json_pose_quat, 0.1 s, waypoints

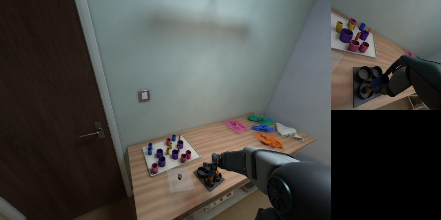R 482 -90 924, 2 0 -100, 97 -24 2, 17, tips 15 25 124, 15 68 125, 7 45 63. Base. Camera 32 177 1530, 90 4 -44, 4 -100 0
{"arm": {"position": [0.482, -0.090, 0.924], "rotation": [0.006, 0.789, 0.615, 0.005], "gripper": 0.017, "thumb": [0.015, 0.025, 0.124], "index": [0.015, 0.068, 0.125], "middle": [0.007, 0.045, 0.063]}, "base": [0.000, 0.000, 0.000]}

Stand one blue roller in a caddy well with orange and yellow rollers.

{"arm": {"position": [0.482, -0.090, 0.909], "rotation": [0.007, 0.783, 0.622, 0.009], "gripper": 0.003, "thumb": [0.016, 0.035, 0.122], "index": [0.016, 0.059, 0.123]}}
